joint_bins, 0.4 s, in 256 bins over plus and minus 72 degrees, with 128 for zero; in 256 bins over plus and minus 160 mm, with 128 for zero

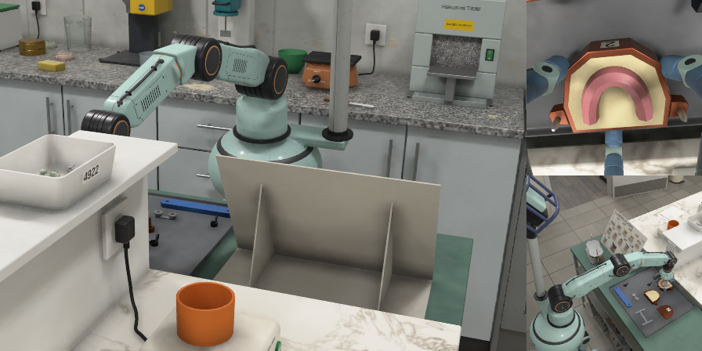R joints 9 59 44 1 69 -64, 660 -106 30, 0 0 -100, 58 81 0, 83, tips 0 -50 146, 43 24 147, -43 24 147. Torso joints 271. Base. Camera 1974 621 741, -90 -27 -35, -30 95 3

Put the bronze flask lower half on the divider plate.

127 118 131 128 135 130 121 128 128 128 128 128 128 128 128 128 128 128 128 128
